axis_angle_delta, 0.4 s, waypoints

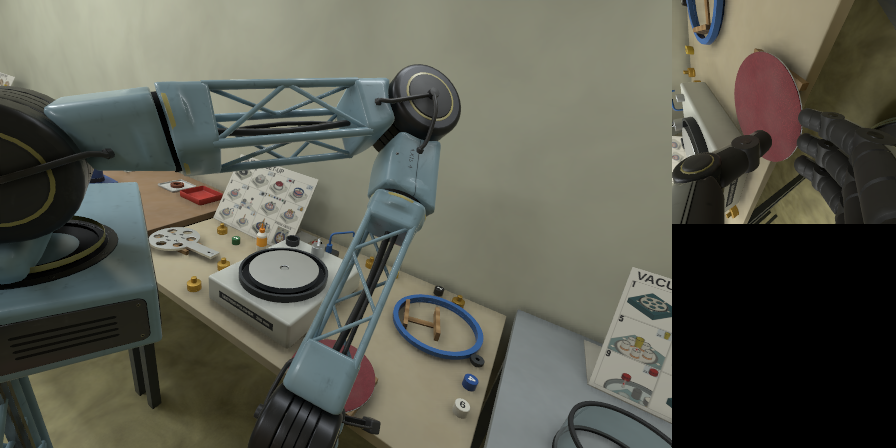R 423 -109 68, 48 52 -70, -48 -52 -71, 27, tips 0 -26 176, 30 24 178, 0 25 178, -30 24 178. Base. Camera 162 -456 630, 52 75 -41, 85 -51 13

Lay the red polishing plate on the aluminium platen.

position: 0.8 0.9 -3.9; rotation: 0.05 -0.04 -1.00 1.7; gripper: 2.8; thumb: 0.0 0.0 0.0; index: 0.0 0.0 0.0; middle: 0.0 0.0 0.0; ring: 0.0 0.0 0.0
base: 0.0 0.0 0.0
